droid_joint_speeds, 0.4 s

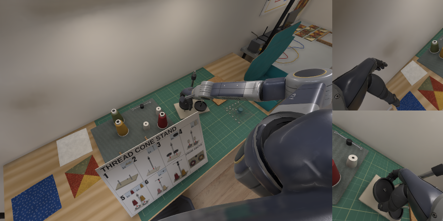R joints 63 80 -123 85 44 -28 56, 529 -337 92, 0 -1 -100, 100 0 0, 72, tips 15 4 124, 23 91 125, 6 90 125, -10 43 56, -22 41 51. L joints 80 69 -55 109 67 -93 14, 443 380 371, 0 0 -100, -100 0 0, 96, tips 15 12 123, 21 -106 124, 4 -106 125, -13 -107 122, -28 -104 102. Torso joints 746. Base. Head -23 54. Camera 100 -28 737, 54 -23 -81, -39 -92 0

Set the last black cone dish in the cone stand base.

[-0.03, -0.25, -0.03, -0.21, -0.26, 0.08, 0.07, 0.41, 0.000, 0.000, 0.000, 0.000, 0.000, 0.000, 0.000, 0.000, 0.000, 0.000, 0.000, 0.000, 0.000, 0.000, 0.000, 0.00, 0.01, 0.01, -0.01, 0.01, -0.01, 0.00, 0.00, 0.000, 0.000, 0.000, 0.000, 0.000, 0.000, 0.000, 0.000, 0.000, 0.000, 0.000, 0.000, 0.000, 0.000, 0.000, -0.005, 0.000, 0.000, 0.000, 0.00, 0.00]
